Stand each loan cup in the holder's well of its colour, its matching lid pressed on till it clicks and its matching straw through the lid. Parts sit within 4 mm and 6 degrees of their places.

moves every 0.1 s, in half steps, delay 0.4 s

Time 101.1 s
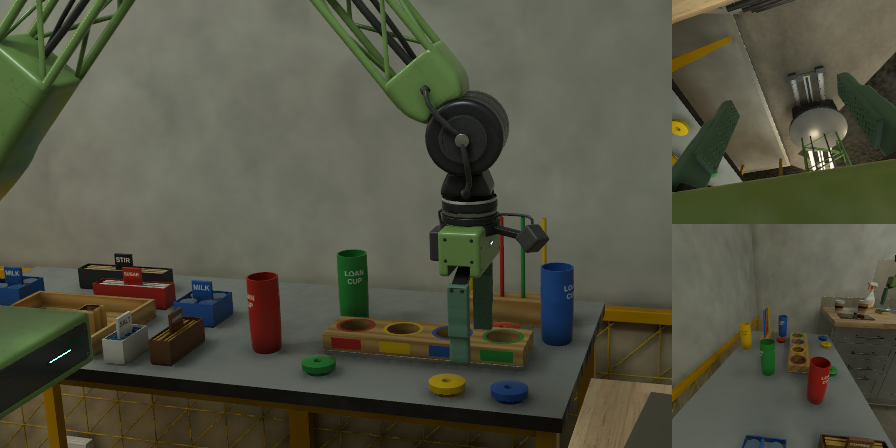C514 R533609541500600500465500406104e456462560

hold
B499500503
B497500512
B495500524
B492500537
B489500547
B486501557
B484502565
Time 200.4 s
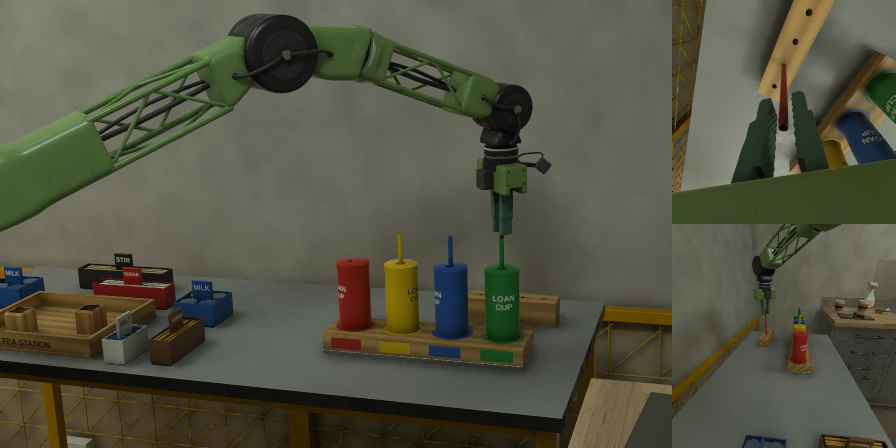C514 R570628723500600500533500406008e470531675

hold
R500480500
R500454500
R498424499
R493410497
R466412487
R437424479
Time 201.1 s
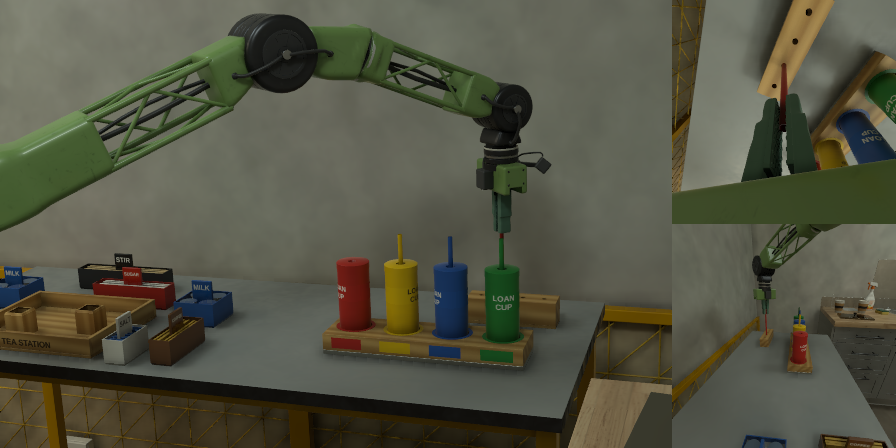C514 R570625723500600500533500406007e469529675

R419436472
R411448469
R409454468
R407456470
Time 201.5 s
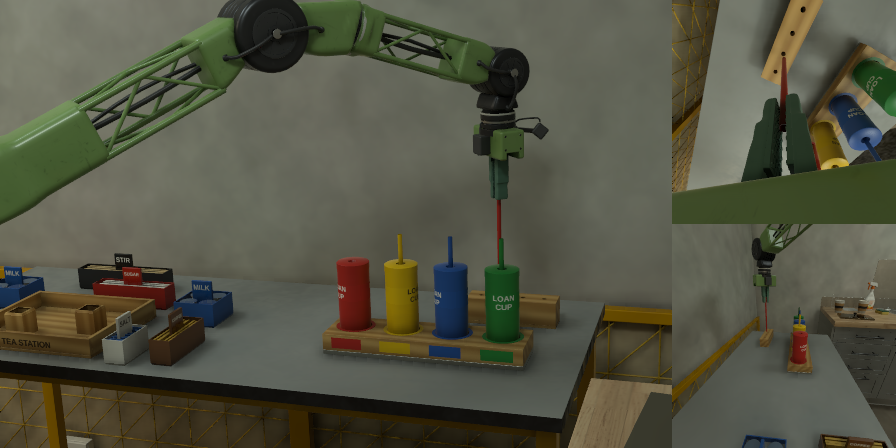C514 R565607721500600500533500406007e462513672

R407458470
R407458468
R407456468
R407458470
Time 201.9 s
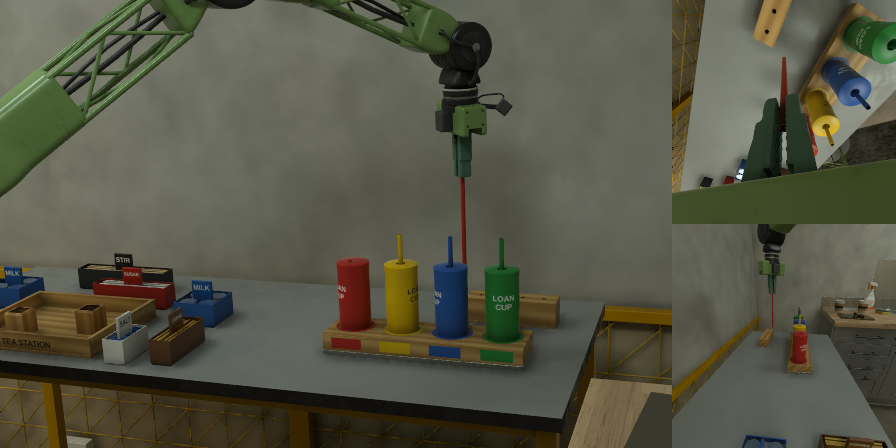C514 R546596715501600500533500406007e447489666

R405460469
R406464467
R406476467
R413492470
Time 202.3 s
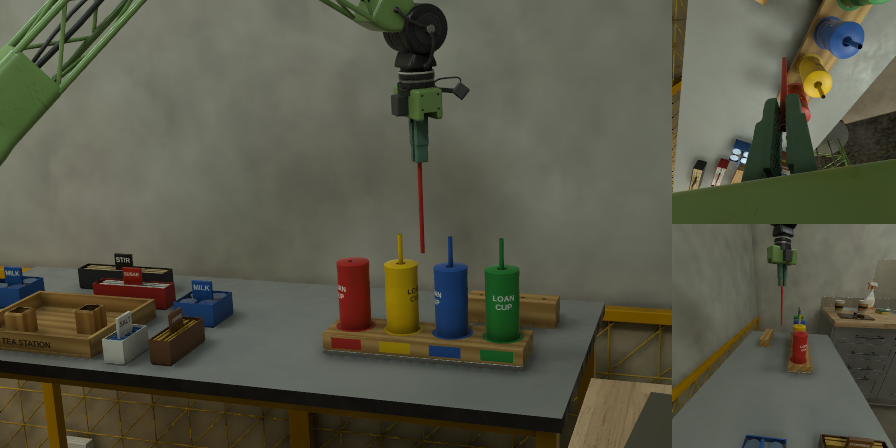C514 R526587708501600501533500406007e432470660

R437514479
R464528487
R489524496
R496508499
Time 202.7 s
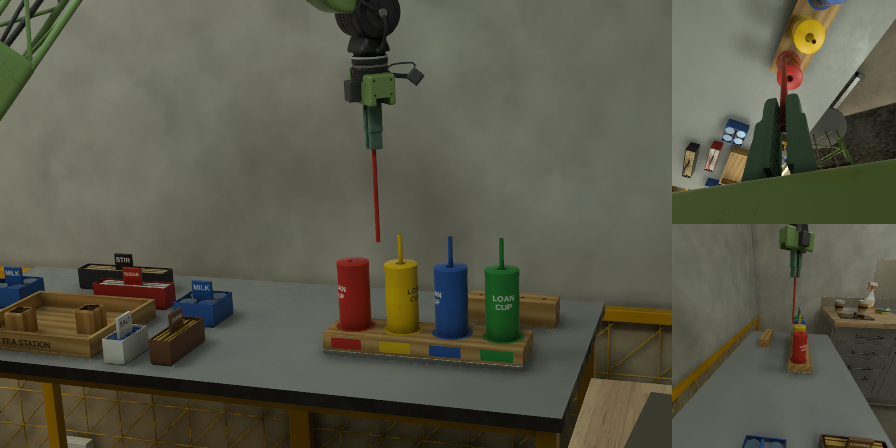C514 R504581700501600500534500406007e416457654

hold
hold
R502508501
R502514501
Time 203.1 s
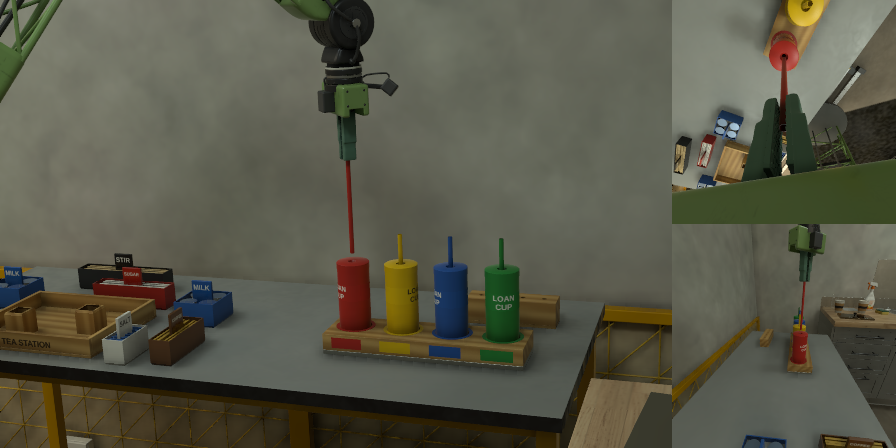C514 R499585698500600500533500406007e415456653

R502522501
R500524500
R500530500
R500540500
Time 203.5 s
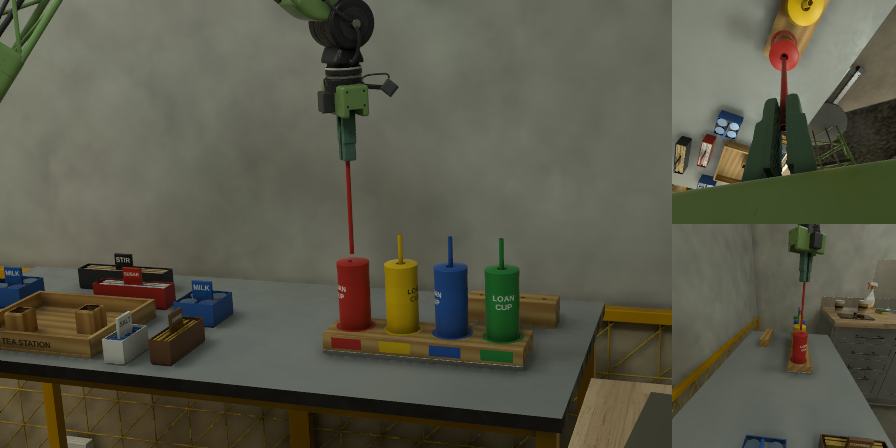C514 R499586698500600500533500406007e416456654

R500558500
R500574500
R500584500
R500590500
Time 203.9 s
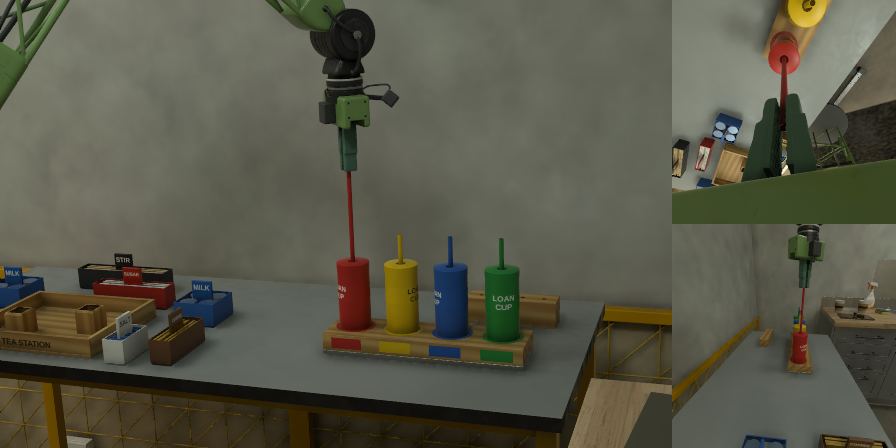C514 R499592698500600500533500406007e419459655

R500590500
R500584500
R500560500
R499536502
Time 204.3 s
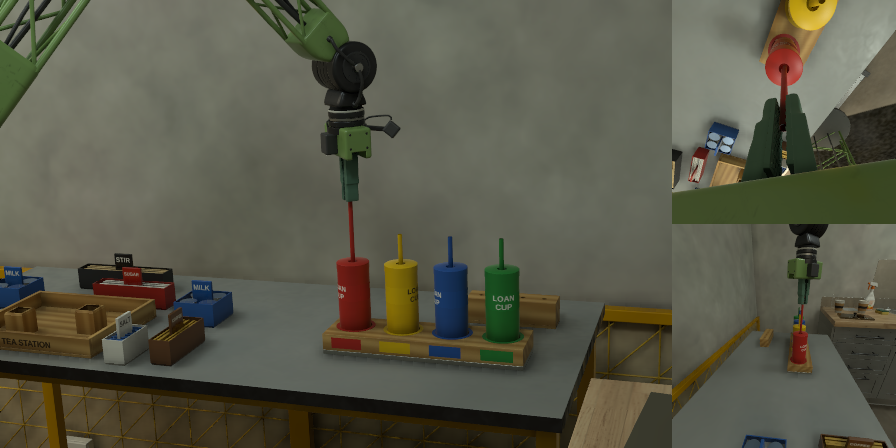C514 R499608698500600500533500406007e427466660

R500518500
R500510500
R500504500
hold
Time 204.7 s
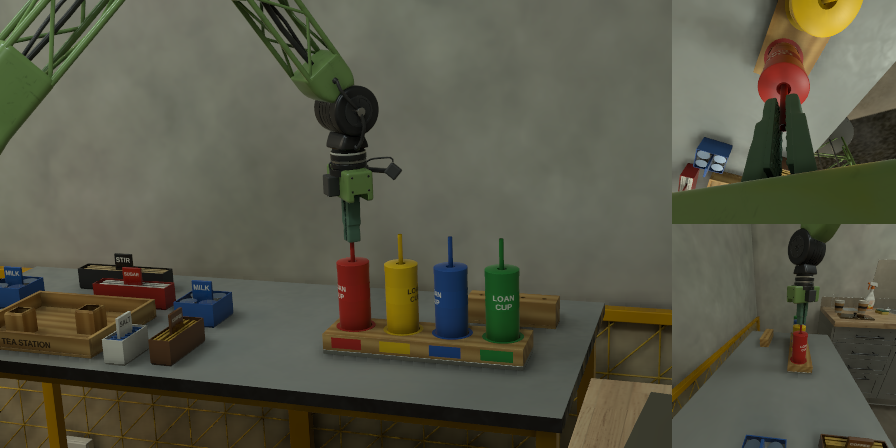C514 R499623698500600500533500406007e433473663

hold
hold
R500500500500500500513
hold
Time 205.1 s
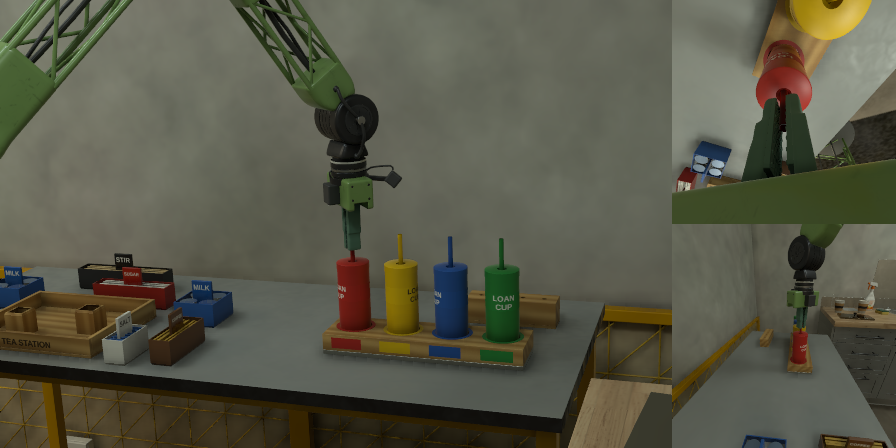C514 R499625699500600500533500406007e434474663

hold
hold
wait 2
R500498500
R500482500
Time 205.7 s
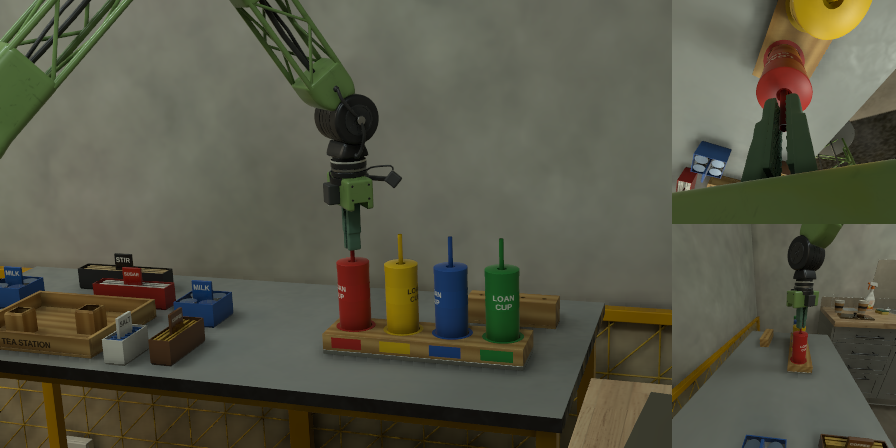C514 R499625698500600500533500406020e434474663

R500460500
R498434499
R494418498500500500540
R475416486500500500540
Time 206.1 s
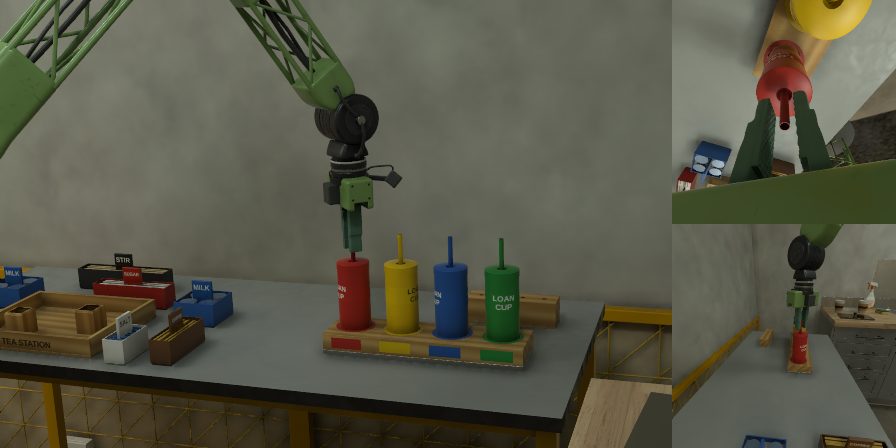C514 R499624699500600500533500406020e433473663

R452430474500500500540
R432452464500500500540
R423472461500500500540
R433486467499500502527
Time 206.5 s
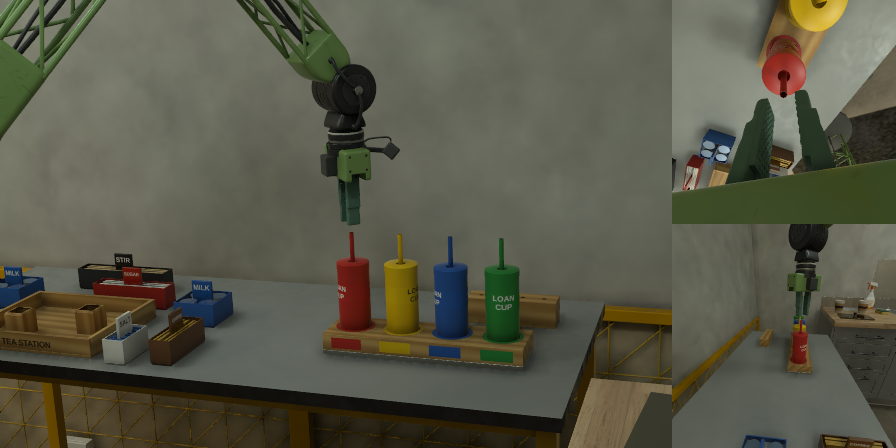C514 R497608697500600500533500406035e424464658

R453490476
R476496489
R491498495
hold
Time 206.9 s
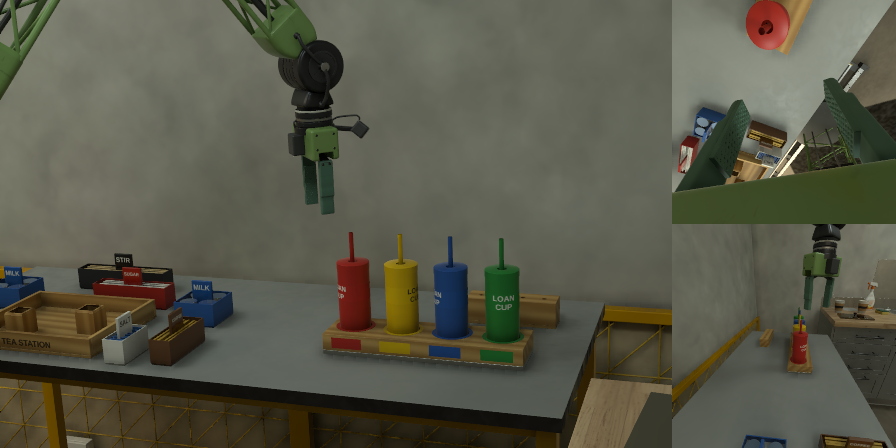C514 R482601690501600500534500406090e412453652

hold
hold
hold
hold
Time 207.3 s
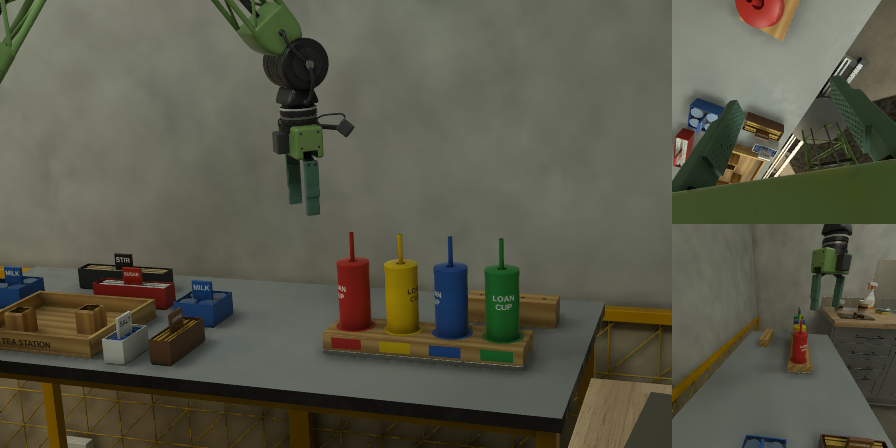C514 R479600688500600500534500406090e410452651

hold
hold
hold
hold
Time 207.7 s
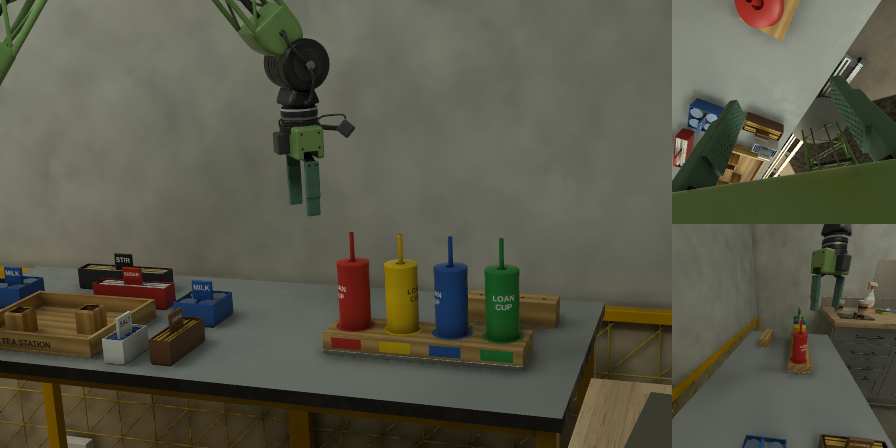C514 R479600688500600500533500406090e410452651

hold
hold
hold
hold
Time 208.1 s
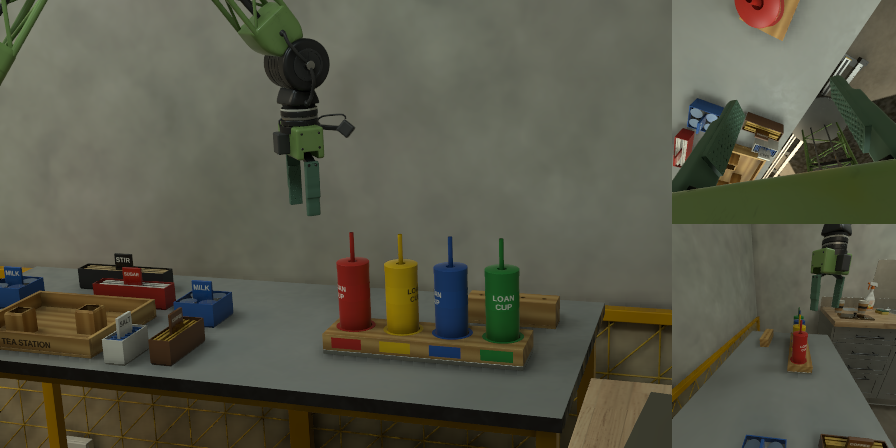C514 R479600688500600500534500406090e410452651

done
